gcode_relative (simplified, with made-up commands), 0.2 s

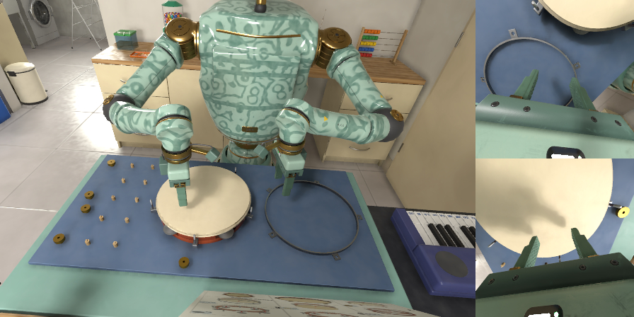R 511 -176 97, 0 1 -100, 97 22 0, 61. L 450 95 98, 1 1 -100, -97 -23 -1, 60. Base. Camera 991 -29 603, -78 -1 -62, -5 100 5

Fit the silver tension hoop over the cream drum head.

T1 G91 G1 X-6.4 Y47.4 Z0.5 A-0.1 B0.0 C-2.7 S61.1
T2 G91 G1 X7.0 Y51.7 Z0.0 A0.2 B0.5 C-2.7 S60.3
